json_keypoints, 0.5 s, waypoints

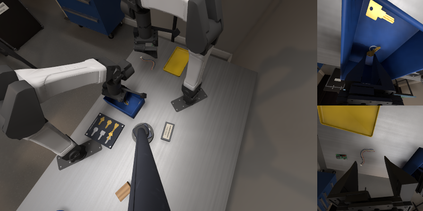R 324 -235 140, 0 -2 -100, -87 49 -2, 75. L 209 17 22, 19 20 -96, -70 71 1, 20. Camera -110 -25 619, 32 -16 -93, -45 -89 0
{"right": {"points": [323.5, -231.6, 260.2, 365.1, -257.7, 141.0, 282.7, -211.6, 139.6]}, "left": {"points": [185.8, -7.0, 137.0, 195.0, 31.5, 22.0, 222.9, 3.4, 21.6]}}

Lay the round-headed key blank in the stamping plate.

{"right": {"points": [323.5, -231.5, 260.2, 365.2, -257.6, 141.0, 282.7, -211.4, 139.6]}, "left": {"points": [168.7, 33.9, 225.3, 183.4, 64.9, 109.0, 201.0, 34.8, 108.4]}}
